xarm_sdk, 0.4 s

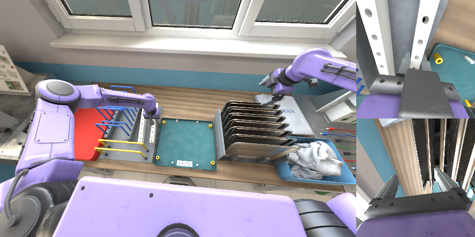R 553 -368 1115, 31 -1 -95, -95 1 -31, 94. L 511 200 838, 0 0 -100, 8 -100 0, 28. Base. Head 5 58. Camera 119 6 1531, 53 5 -85, 9 -100 0
right.set_servo_cartesian([553.5, -368.3, 1114.8, -161.9, -0.2, -90.4])
right.set_gripper_position(850)
left.set_servo_cartesian([510.7, 200.4, 837.7, -179.8, 0.0, 4.7])
left.set_gripper_position(250)
base.move(0.0, 0.0, 0.0)
head.move(5.0, 58.0)

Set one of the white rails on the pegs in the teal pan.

right.set_servo_cartesian([553.4, -368.5, 1114.7, -161.9, -0.2, -90.4])
left.set_servo_cartesian([508.5, 198.5, 867.9, -179.8, 0.0, 4.7])
left.set_gripper_position(2)
